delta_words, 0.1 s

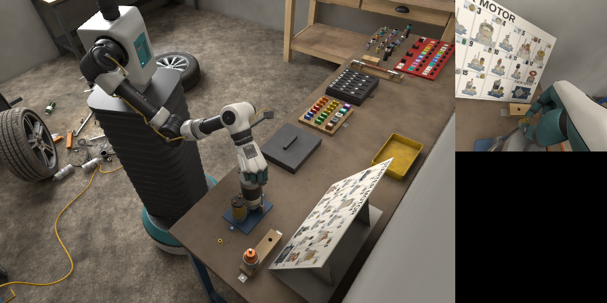R 33 769 579, 11 99 -9, 32 -12 -94, 1, tips 16 34 124, 16 57 125, 7 44 67, -10 40 59, -21 40 54. Base. Camera 970, -7 73 68, 100 10 0

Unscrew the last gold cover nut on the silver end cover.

R near 1 tipnear 2 ccw 27 tipleft 3 close 1t500514496i502487495m500500498r500501498l500501499 B500500500
